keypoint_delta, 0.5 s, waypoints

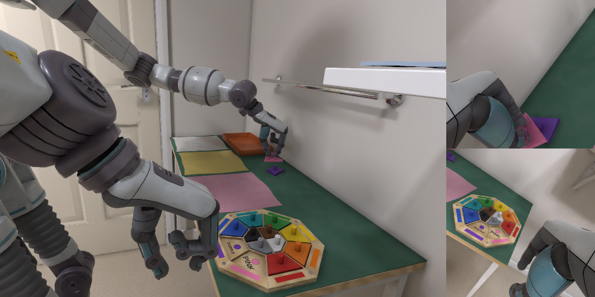R -54 267 287, -1 100 1, 96 1 27, 14, tips 22 33 153, 23 82 155, 9 54 93. L 203 312 916, 6 99 11, -99 5 11, 0, tips 21 -42 153, 24 -69 155, 9 -56 78. Base. Camera 1128, 1 31 95, 100 -3 0

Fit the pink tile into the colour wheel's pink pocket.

R500500500504500501495500499t500500500i500500500m500500500 L450499318506501490503501481t502487496i502513496m500500500 B500500500
